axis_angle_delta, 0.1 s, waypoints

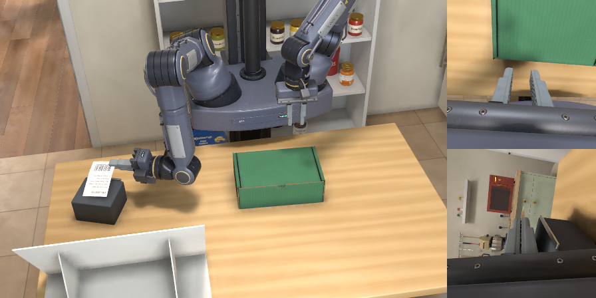R 305 -479 122, -40 -91 -7, -20 16 -97, 0. L 322 54 201, 0 0 -100, -10 -99 0, 24. Base. Camera 1670 -325 1218, -78 10 -62, 16 99 -5

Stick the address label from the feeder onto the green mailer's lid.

right position: 0.6 0.0 3.0; rotation: -0.60 -0.80 -0.03 0.5
left position: 0.1 0.0 0.0; rotation: 0.29 -0.69 0.66 0.7
base: 0.1 0.0 0.0
